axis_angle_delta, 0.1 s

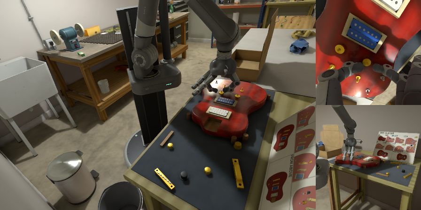R 346 299 914, 0 0 -100, -38 -93 0, 22, tips 0 -24 158, 30 123 159, 0 21 160, -30 124 157. Base. Camera 995 -121 1386, -81 13 -58, 24 96 -11

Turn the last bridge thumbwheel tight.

position: 1.4 -2.2 0.0; rotation: -0.64 0.67 -0.38 0.2; gripper: 2.2; thumb: 0.0 0.1 -0.1; index: 0.0 0.2 -0.2; middle: 0.0 0.1 0.1; ring: 0.0 0.0 0.0
base: 0.0 0.0 0.0
